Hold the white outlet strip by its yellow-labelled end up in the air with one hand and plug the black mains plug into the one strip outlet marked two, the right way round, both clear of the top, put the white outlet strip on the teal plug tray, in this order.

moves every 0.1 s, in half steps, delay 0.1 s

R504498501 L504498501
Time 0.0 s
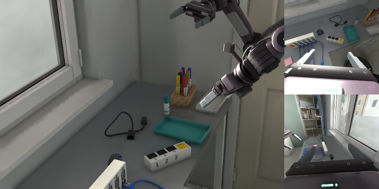C527 R534608612430515430429489569110e623658675 L550642518452577542574510566110e649601455

R504502501 L504502501
R503514503e500514500 L501514501e494514500
R503528503e497530500 L501528501e493532499
R501542501e499542499 L501540501e496542499
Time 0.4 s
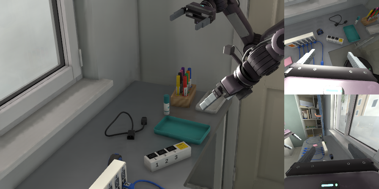C527 R535610612430515430429489569110e623659675 L550644518452577542574510566110e649602455

R501550501e504548499 L501548501e499542499
R503552500e507550499 L504552501e500542500
R504544501e503544500 L504544501e497542500
R504538501e497540500 L504536501e496542499
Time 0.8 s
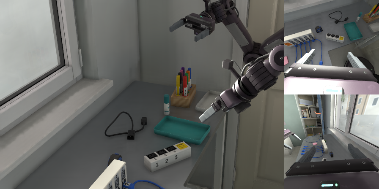C527 R534622612430515430429489569110e624669675 L550655518452577542574510566110e649612455

R503538503e497540500 L504538501e496542499
R503540503e499542499 L503540500e496542499
R504540501e500542500 L501540501e496540499
R503540500e500542500 L503540503e496540499
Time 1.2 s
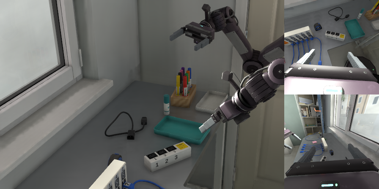C527 R534631612430515430429489569110e624678675 L550664518452577542574510566110e649621455

R503536500e497540500 L504536501e496542499
R503528503e492534500 L503526500e493544499
R503512503e492518500 L501512501e492528497
hold
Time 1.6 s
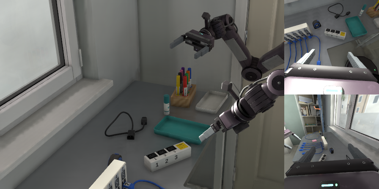C527 R534638612430515430429489569110e623687675 L550671518452577542574510566110e649630455

hold
hold
hold
R493510499496502496500 L496504507500494500500
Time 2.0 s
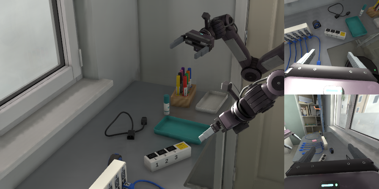C527 R534638612430515430429489569110e622687675 L550671518452577542574510566110e649631455

R480520494490506490500 L487508515501486499500
R468530490486510486500 L480512525503478497500
R458538488482512481500 L474514531503470497500
R452544485478514477500 L469516536503466497500
